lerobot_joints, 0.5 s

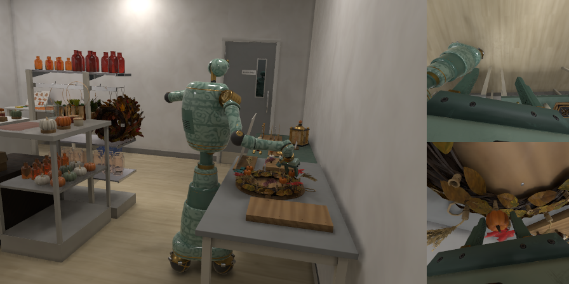R joints 154 137 -145 87 92 -77 -27, 294 -589 88, 46 13 -88, -27 96 0, 52. L joints -67 60 81 131 135 -130 2, 195 500 324, 0 0 -100, 83 55 0, 80. Torso joints 455. Base. Camera -1072 -1950 683, 49 85 -22, 87 -49 4
{"right_j1.pos": 154.4, "right_j2.pos": 137.3, "right_j3.pos": -145.1, "right_j4.pos": 87.1, "right_j5.pos": 92.4, "right_j6.pos": -77.0, "right_j7.pos": -26.6, "right_grip.pos": 47, "left_j1.pos": -66.9, "left_j2.pos": 59.8, "left_j3.pos": 81.3, "left_j4.pos": 130.7, "left_j5.pos": 135.4, "left_j6.pos": -130.1, "left_j7.pos": 1.7, "left_grip.pos": 73, "t1.pos": 455.4, "forward.pos": 0.0, "left.pos": 0.0, "turn_left.pos": 0.0}

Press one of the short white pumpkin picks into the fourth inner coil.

{"right_j1.pos": 147.6, "right_j2.pos": 135.9, "right_j3.pos": -139.5, "right_j4.pos": 92.9, "right_j5.pos": 96.4, "right_j6.pos": -79.3, "right_j7.pos": -23.2, "right_grip.pos": 47, "left_j1.pos": -66.9, "left_j2.pos": 59.6, "left_j3.pos": 81.4, "left_j4.pos": 130.8, "left_j5.pos": 135.4, "left_j6.pos": -130.1, "left_j7.pos": 1.6, "left_grip.pos": 73, "t1.pos": 455.4, "forward.pos": 0.0, "left.pos": 0.0, "turn_left.pos": 0.0}
